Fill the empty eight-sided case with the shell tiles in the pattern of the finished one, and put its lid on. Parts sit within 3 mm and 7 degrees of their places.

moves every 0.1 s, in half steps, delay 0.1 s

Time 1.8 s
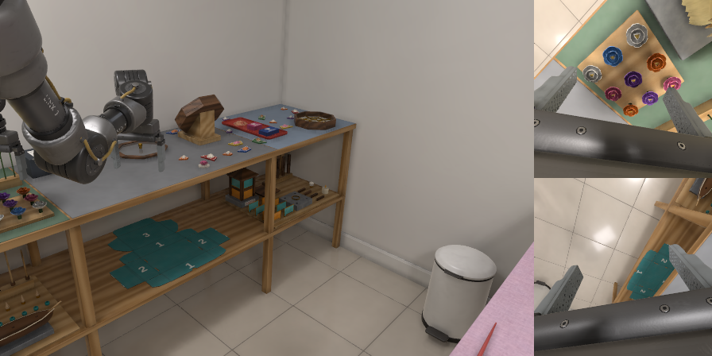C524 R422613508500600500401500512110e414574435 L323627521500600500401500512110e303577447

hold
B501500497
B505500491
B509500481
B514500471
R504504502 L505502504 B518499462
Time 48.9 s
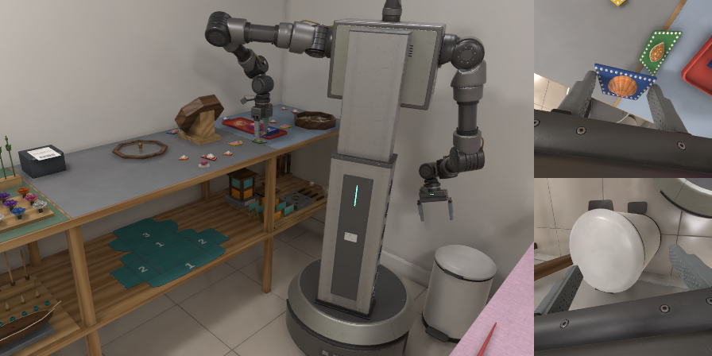C524 R695727656516590460418535546110e691639615 L506649705500600499548501588065e461542693

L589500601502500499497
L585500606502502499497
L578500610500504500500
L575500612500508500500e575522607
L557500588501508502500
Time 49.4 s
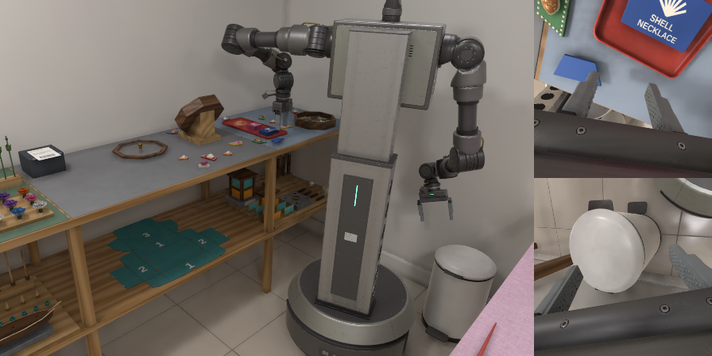C524 R695727656516590460418535546110e691639615 L531650736500600499551500586059e477553726

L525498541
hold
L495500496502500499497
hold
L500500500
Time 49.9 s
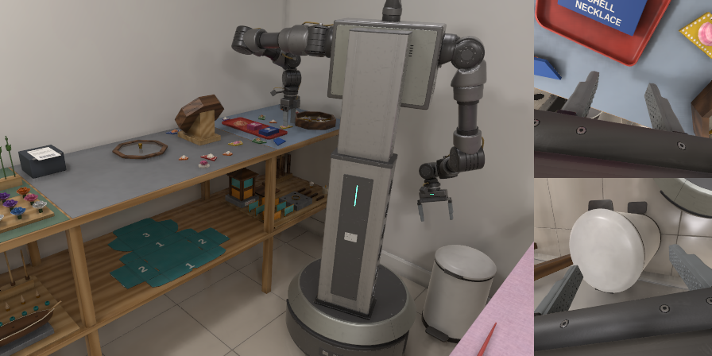C524 R695727656516590461418535546110e691638615 L533649741500600500553500585056e480553731

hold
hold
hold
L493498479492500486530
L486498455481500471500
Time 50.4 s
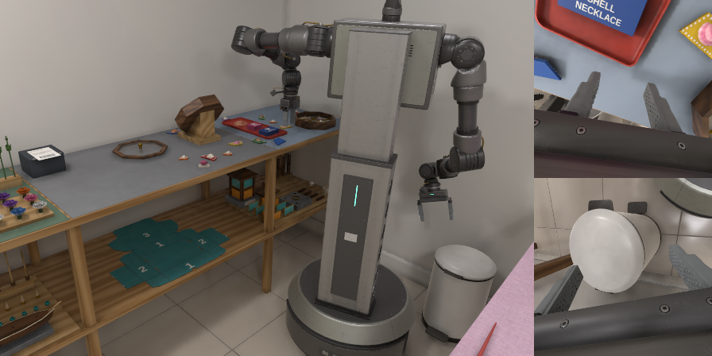C524 R695727656516590460418535546110e691638615 L533649740503600498553500585056e478553728

L478498432474500457500
L475498420469500449500
L475504415466500444500
L475510420466500444500
L477516428469500449500
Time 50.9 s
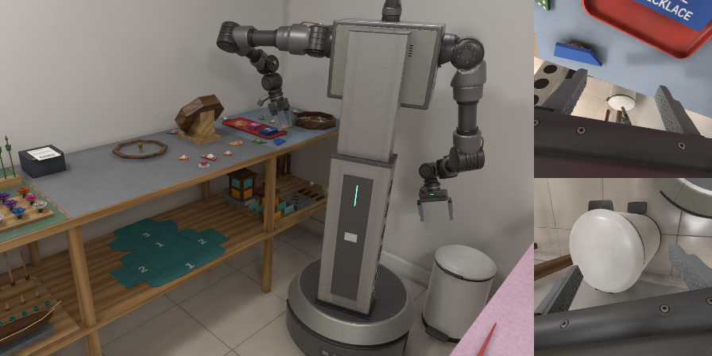C524 R695727656516590461418535546110e691638615 L528650721541587474553500585086e465547707

L479518438474500457500
L484514452481500470500
L489510469488500479500
L496504484494500490500
L499502494498500497500
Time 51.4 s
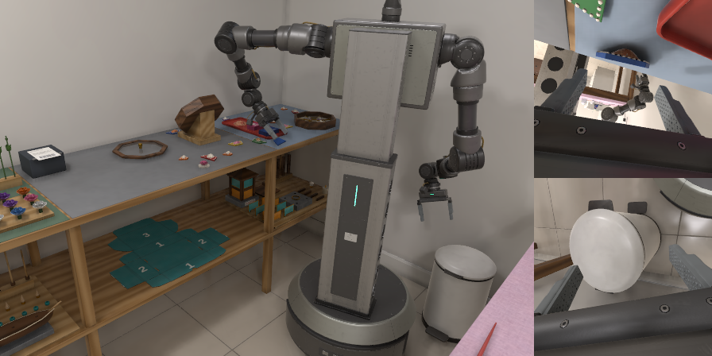C524 R695727656516590460418535546110e691638615 L524653709565564460553500585086e466549708

hold
hold
L503514501498500501500
L504526502
L501532502
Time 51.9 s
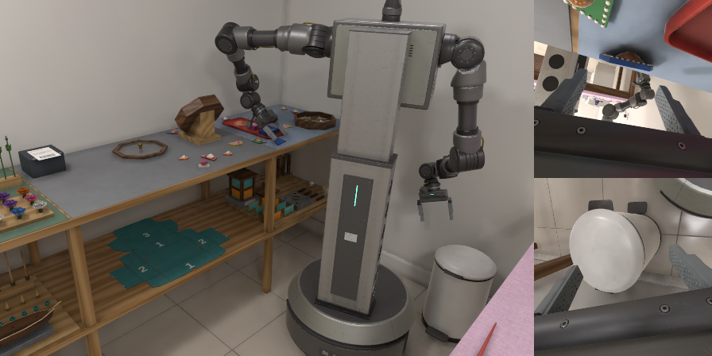C524 R695727656516590460418535546110e691638615 L524656709565564459553500585086e467551711

L500528500
L500518500
L500510500
hold
hold
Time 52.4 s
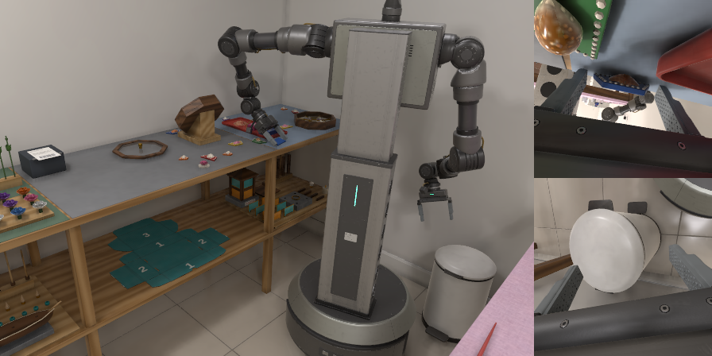C524 R695727656516590460418535546110e691638615 L524661709565564459553500585086e469554714

hold
L500502500500500500496
hold
L500502500500500500496
L500502500501500502496
hold
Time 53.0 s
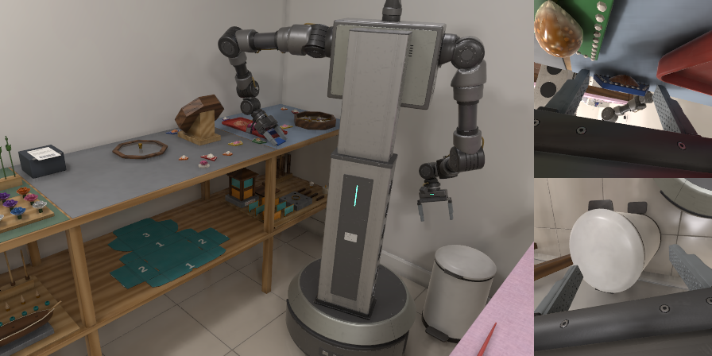C524 R695727656516590460418535546110e691638615 L524661709565564459553500585079e469554714

L500502500500500500496
hold
L500502500500500500496
hold
L502502499501500502496
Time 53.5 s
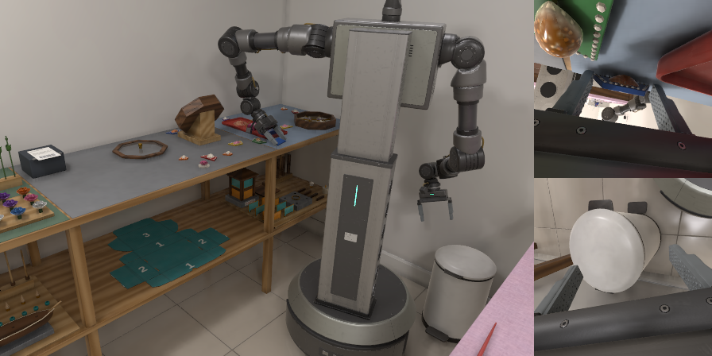C524 R695727656516590460418535546110e691638615 L524661709565564459553500585071e469554714

hold
L502502499500500500496
hold
L502502499500500500496
hold
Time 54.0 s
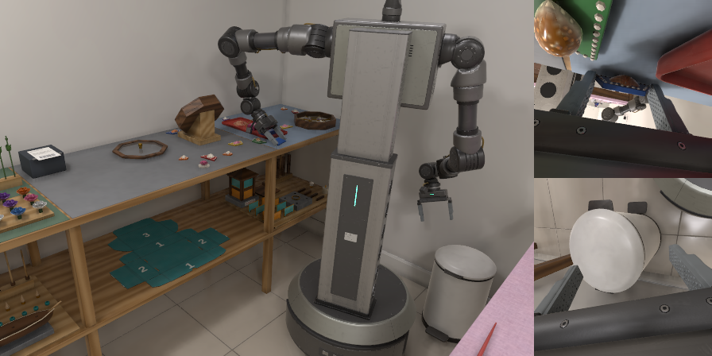C524 R695727656516590460418535546110e691638615 L524661709565564460553500585067e469554714

hold
L500488500500500500506
L500474500
L502462499500500500506
L502456503502502503500
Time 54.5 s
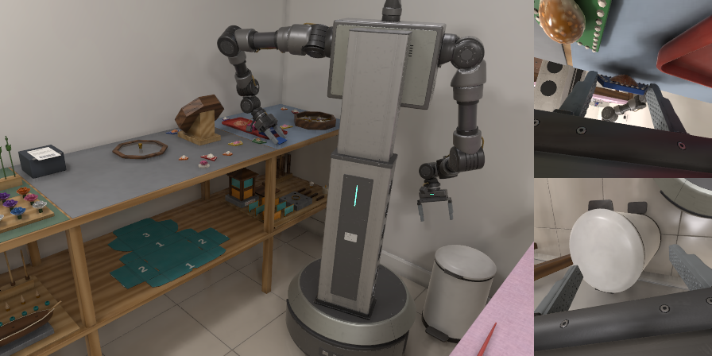C524 R695727656516590460418535546110e691638615 L524657709565564460553500585059e467551710

L501464518508514514500
L501482518508514514500
hold
hold
L497500499502500499497
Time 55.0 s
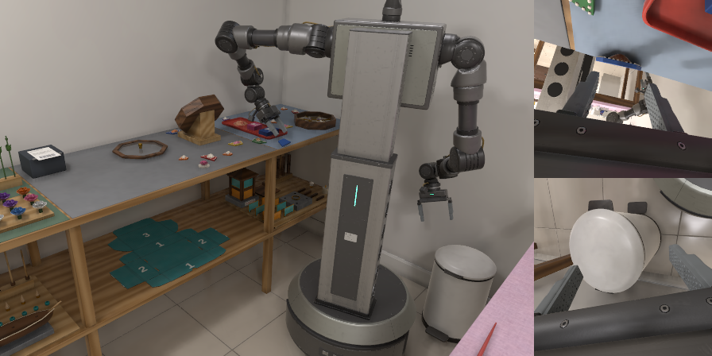C524 R695727656516590460418535546110e691638615 L524651712558570458558501581059e466548708

L499500498502500499497
hold
hold
L519504485499498498530
L535508469498498497500
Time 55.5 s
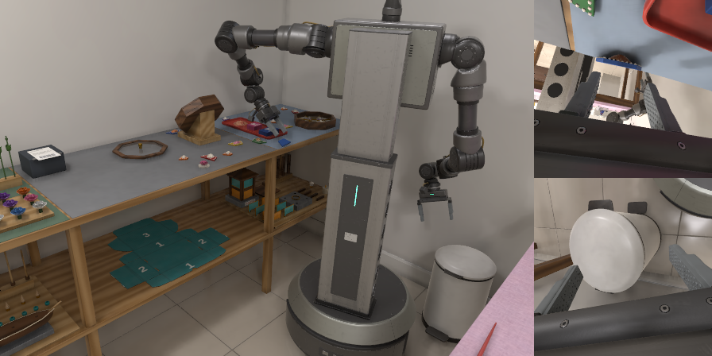C524 R695727656516590460418535546110e691638615 L524651711558570459558500582056e466548708

L538516462496498498500
L532522468496498498500
L520528482499498498500
L506532494
L500528500
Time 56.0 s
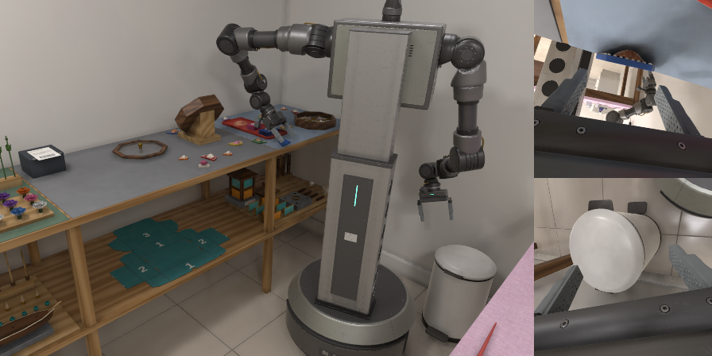C524 R695727656516590460418535546110e691638615 L532658704560568459556500583086e468552713

L500520500
L500510500
L500506500
hold
hold
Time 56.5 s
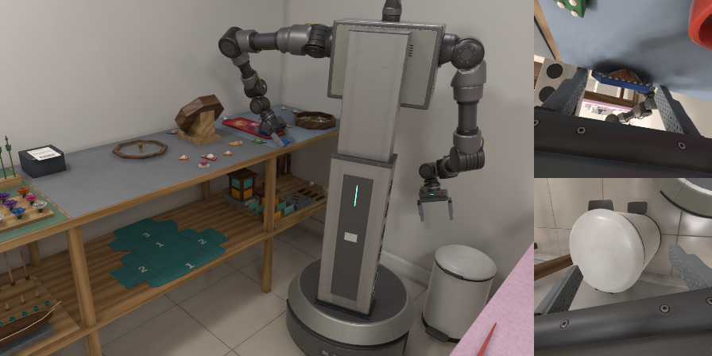C524 R695727656516590460418535546110e691638615 L532661704560568459556500583086e469554714

L499502498500500500495
hold
L499502498500500500495
hold
L500502500501500502495
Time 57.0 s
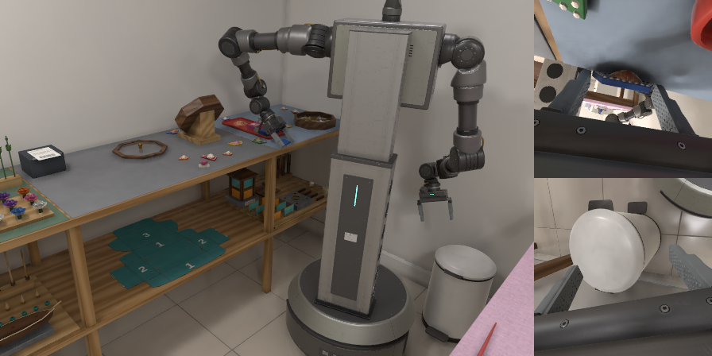C524 R695727656516590460418535546110e691638615 L532661704561568459556500583073e469554714

hold
L500502500500500500495
hold
L500502500500500500495
L500502500500500500504
hold
L500500500
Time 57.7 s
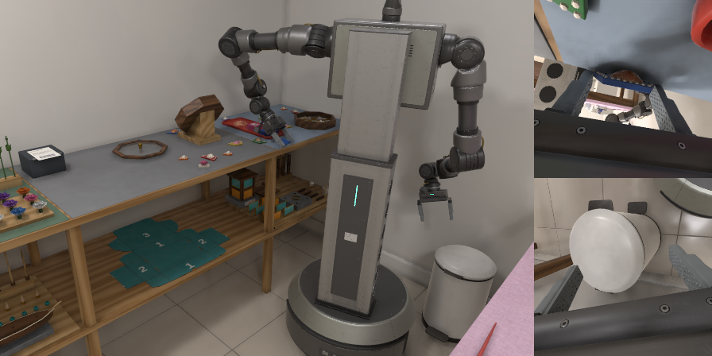C524 R695727656516590460418535546110e691638615 L532661704561568459556500583073e469554714

L496494505
L490488510501500502500
L479480519504500507500
L470472528510502513500
L471468542516514521500
L476466551523528528500
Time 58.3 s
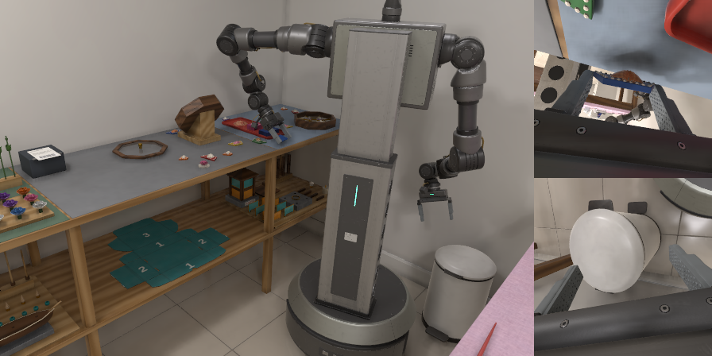C524 R695727656516590460418535546110e691638615 L527656709555574461558500582073e466549709

L484470557528538533500
L492476560532546532500
L500482557536552530500
L505488550538552527500
L510492545540552521500
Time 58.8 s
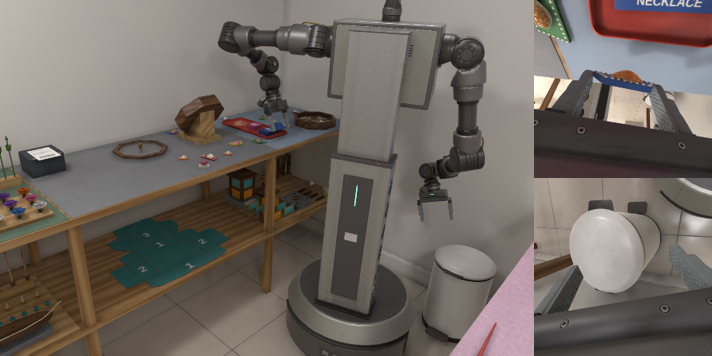C524 R695727656516590460418535546110e691638615 L524649725515596475587500550073e470550716

L512496541542552518500
L515498539543550515500
L516498537545548511500
L521498537547548506500
L523500533547548501500
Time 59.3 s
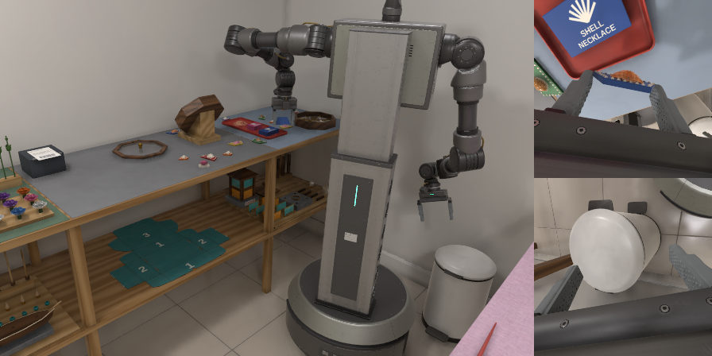C524 R695727656516590460418535546110e691638615 L528648735499600508600500509073e473553722

L522500527542542497500
L517500522535534494500
L515500519528526493500
L514498517524522493500
L513498515522520494500
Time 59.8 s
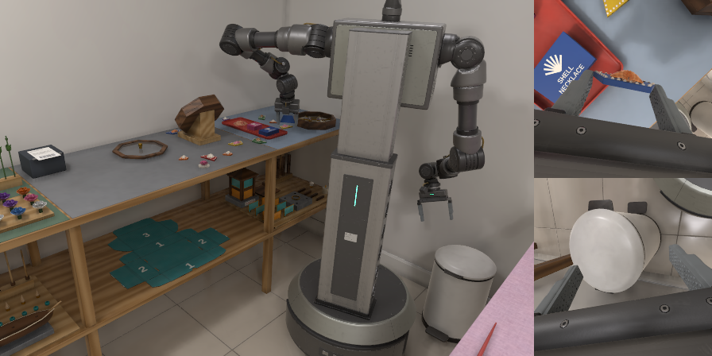C524 R695727656516590460418535546110e691638615 L533649741511591540597500474073e468551713

L514500517521522493500
L514500517524522489500
L520500519527526487500
L528504525532532484500
L538508531538538478500
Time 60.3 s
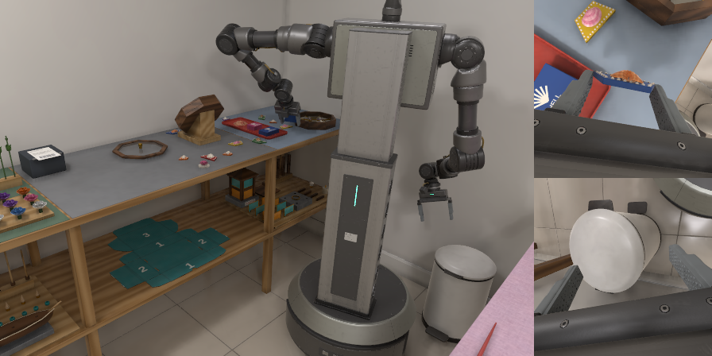C524 R695727656516590460418535546110e691638615 L538649745527581553590499455073e468553712

L548512537542542472500
L556516537541542470500
L557522532532532475500
L551528524521520481500
L534528515510508490500
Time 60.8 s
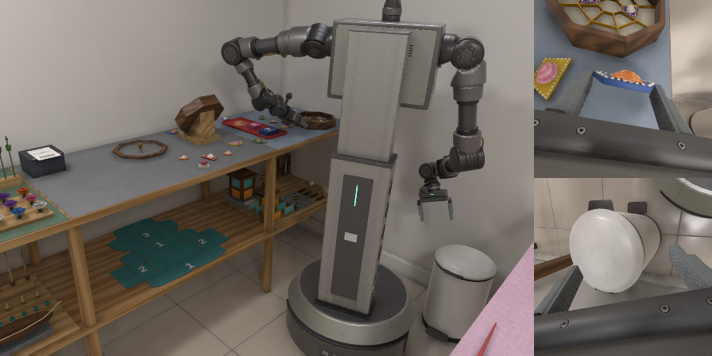C524 R695727656516590460418535546110e691638615 L551654754561552560570500429073e475568720

L516524507502502496500
L503514501
hold
hold
hold
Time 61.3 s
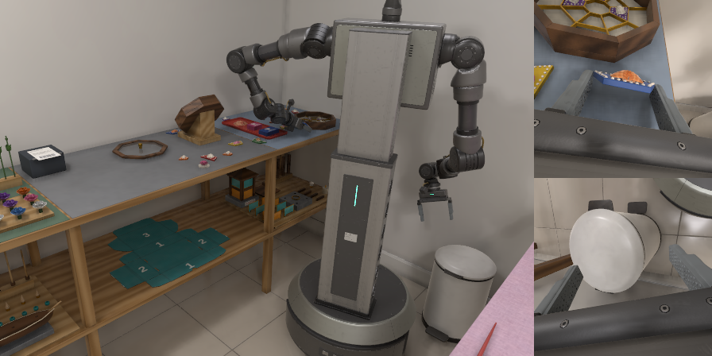C524 R695727656516590460418535546110e691638615 L554658755564549560568500427073e477572721

L500508500
L500516500500502500500
L500514500
L498508501500500500511
hold
hold
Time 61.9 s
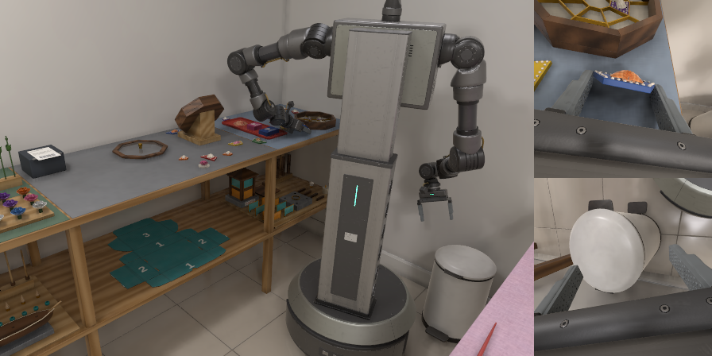C524 R695727656516590460418535546110e691638615 L554660755564549559568500427076e478574722

hold
hold
hold
L502484499498500501500
L502468499494502506496
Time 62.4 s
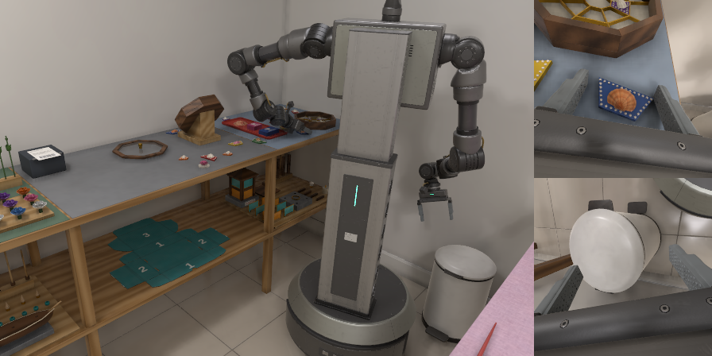C524 R695727656516590460418535546110e691638615 L554660755564549559568500427084e478573721

L499470498483506519500
L497480495472508532495
L494486494467510539500
L493492492467510539495
L493496492467510539500
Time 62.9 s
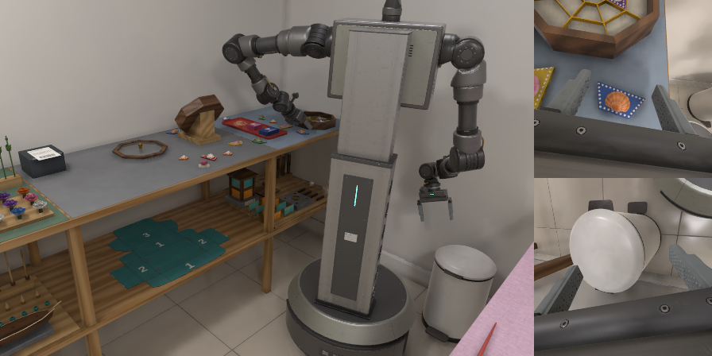C524 R695727656516590460418535546110e691638615 L553654754551576541563500422074e472557719

L494498494468510541500
L493498495469510543500
L493500495468510546500
L495500496468510546500
L496500498470510545500e594504596
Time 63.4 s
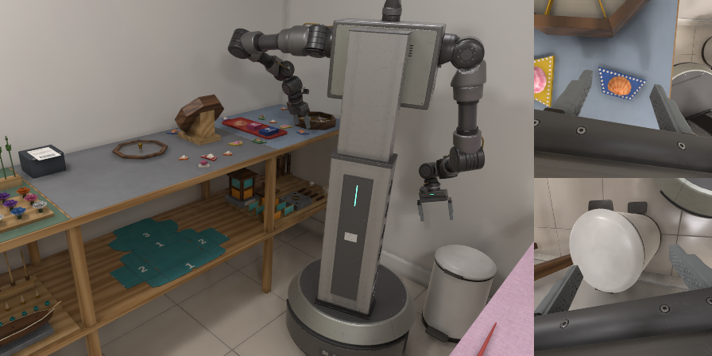C524 R695727656516590460418535546110e691638615 L552654752520597513555500417074e484557734

L495500496477508536500
L496498498485504527500
L496500498493502516500
hold
L502502499498500501500
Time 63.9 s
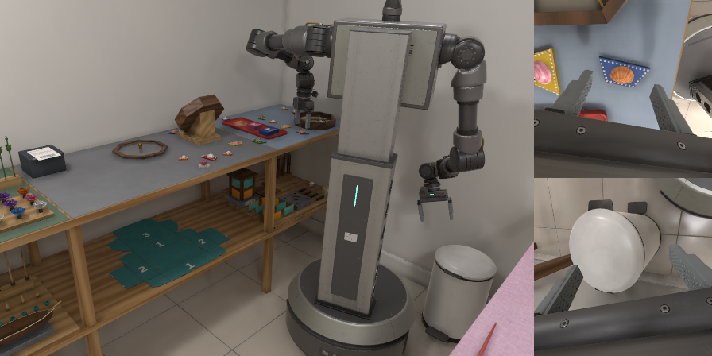C524 R695727656516590460418535546110e691638615 L550654752500600501552501414074e497557746

L502500499
hold
L502502499
L502518499
L499534498
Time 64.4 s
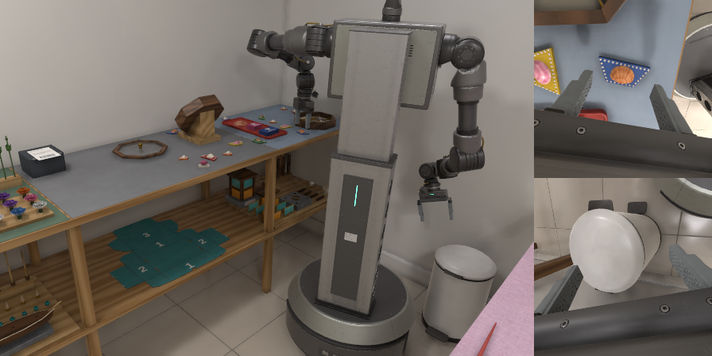C524 R695727656516590460418535546110e691638615 L551655752500600500552500415074e497558746

L497538499
L500532500500500500497
L500520500
L502510499
L500502500500500500497
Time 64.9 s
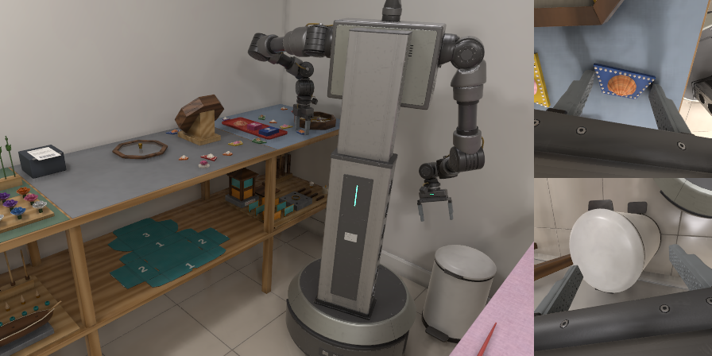C524 R695727656516590460418535546110e691638615 L551662751500600500552500414071e498562746

L500500500
L500500500500500500497
hold
L500500500500500500497
hold
L500500500500500500497
L500500500500500500497
L500500500500500500497
L500498500
L500492500500500500497
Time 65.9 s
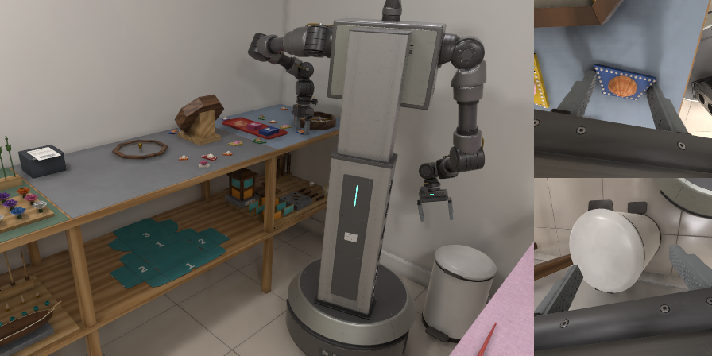C524 R695727656516590460418535546110e691638615 L551662751500600500552500414066e498562746

L500484500
L500480500
L500482500
L500490500
hold
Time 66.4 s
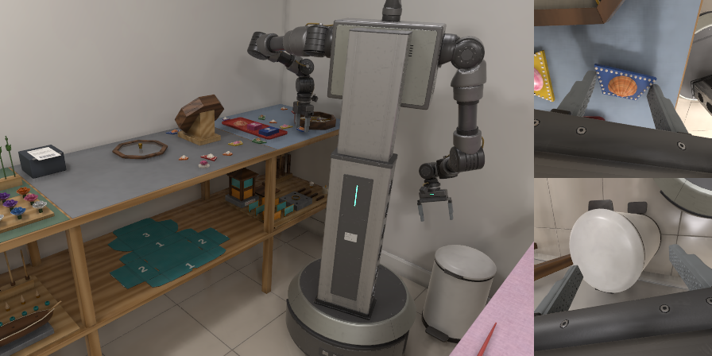C524 R695727656516590460418535546110e691638615 L551658752500600500552500414066e498560746

hold
L502472512500492500500
L505448529500480500500
L508452551500456500500e509468511
L509474568500434500500
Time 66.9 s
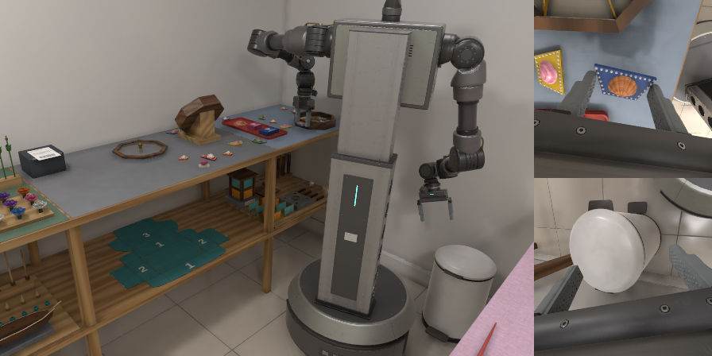C524 R695727656516590460418535546110e691638615 L552650759500600500570500429066e498556747

L512490578500424500500
L512498578500422500500
L509500577501422502500
L509500577501422502500
L511502576500422500500
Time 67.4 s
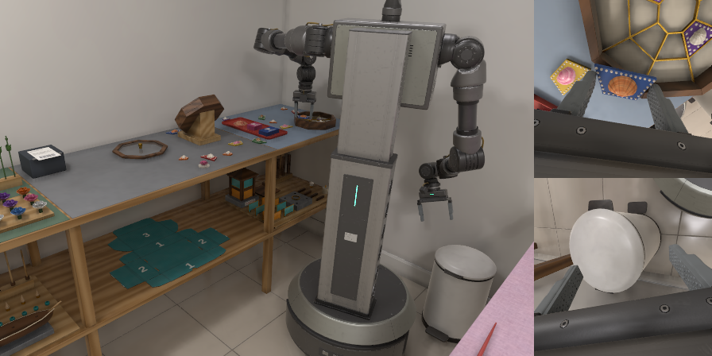C524 R695727656516590460418535546110e691638615 L554649778500600499599500486066e506556752

L512502578502422499500
L512504578503422501500
L511504576501424502500
L511504568500430500500
L509504557500442500500
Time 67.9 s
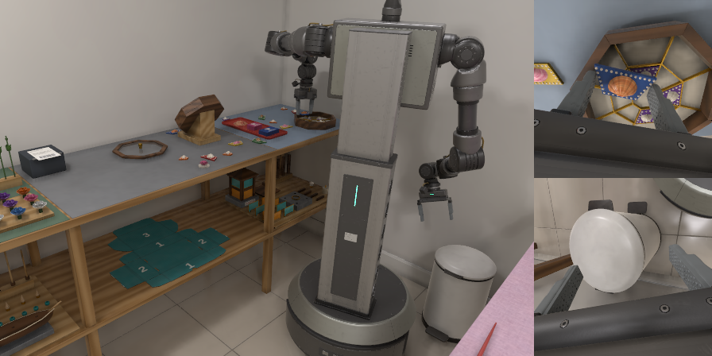C524 R695727656516590460418535546110e691638615 L558651800500600499581500558066e519559758

L505502541501458502500e540500514
L504500528503472501500
L502498515502486499500
hold
hold
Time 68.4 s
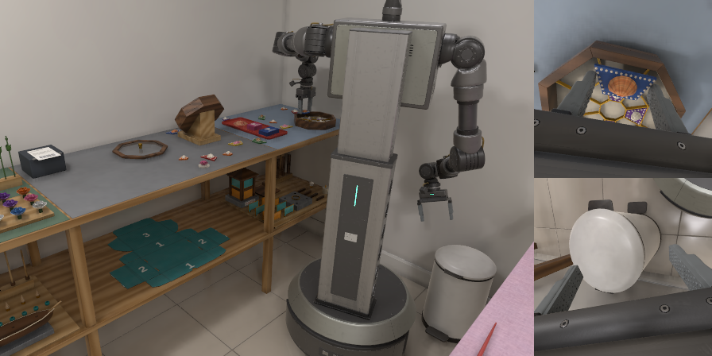C524 R695727656516590460418535546110e691638616 L558651805501600500569500572066e525559760

L500500500501500502500
hold
hold
L497512499503500501500
L496524500504498500500
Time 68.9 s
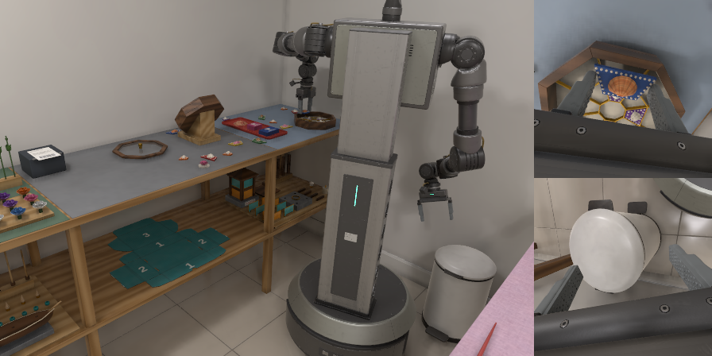C524 R695727656516590460418535546110e691638616 L558652805500600501569500572066e525560760

L496528500
L497524502
L498516501
L501508502
hold
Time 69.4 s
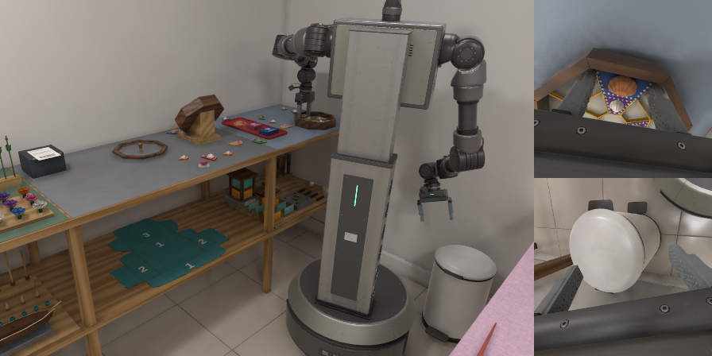C524 R695727656516590460418535546110e691638616 L557657806500600502569499573066e525563759

hold
hold
L500500500500500500505
hold
hold
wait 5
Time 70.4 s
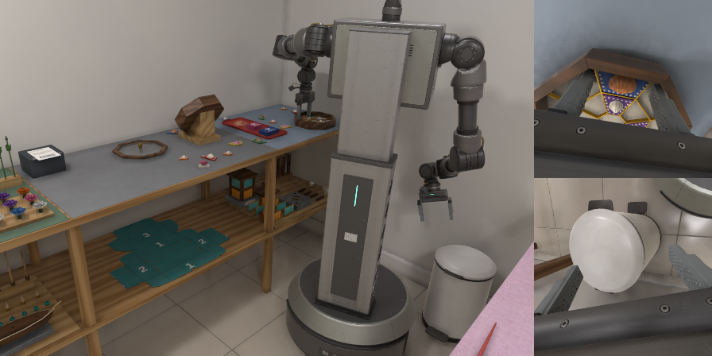C524 R695727656516590460418535546110e691638616 L557657806500600502569499573071e526563759

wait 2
L500470500
L498446497500498500503
L489454481500494500500
L476482461500486500500
L459496440500472500500
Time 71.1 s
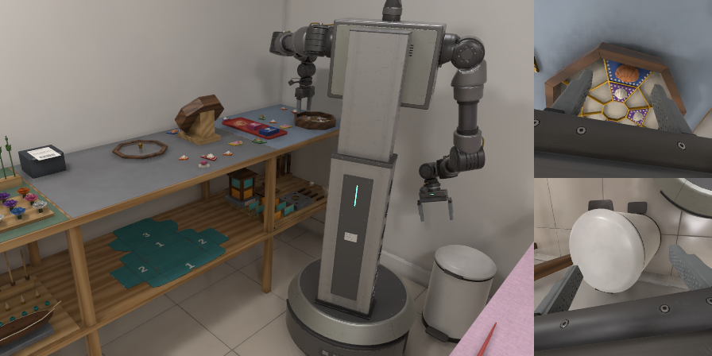C524 R695727656516590460418535546110e691638616 L555649802500600502565498576074e518559757

L446500420500460500500
L437500405500452500500
L435500397497448499500
L434500395497446499500e410486438
L434502395499446498500
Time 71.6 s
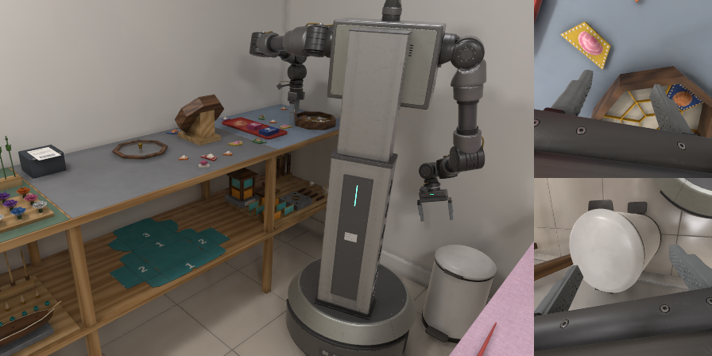C524 R695727656516590460418535546110e691638616 L537649774499600502522498598074e494558744

L433502393499446498500
L431500394497446499500
L431500394497448499500
L433500393499446498500
L433500393498446497500
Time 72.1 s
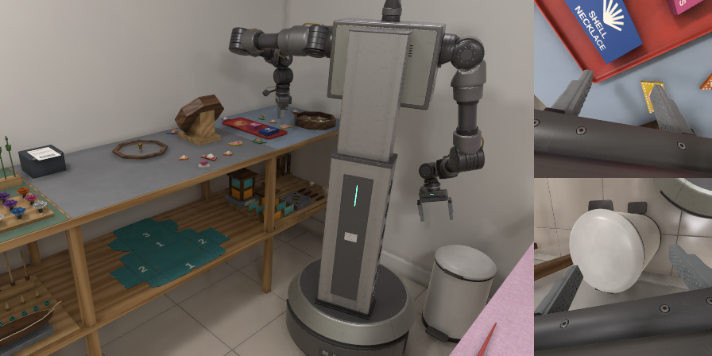C524 R695727656516590460418535546110e691639615 L519649746499600501472499596074e474553722

L432502396498448497500
L433512398497448499500
L437520400498450501500
L443524411500454500500e472464426
L449520423499460498500
